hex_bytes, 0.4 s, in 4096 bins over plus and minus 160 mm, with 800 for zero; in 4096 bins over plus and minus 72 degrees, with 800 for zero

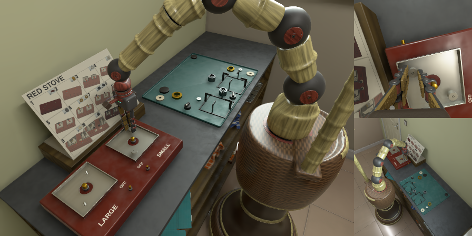R -212 713 736, 0 100 0, 74 0 -68, 22. Base. Camera 816, -1 67 74, 100 2 0

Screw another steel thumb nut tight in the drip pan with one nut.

800800800800800800BE6800800800
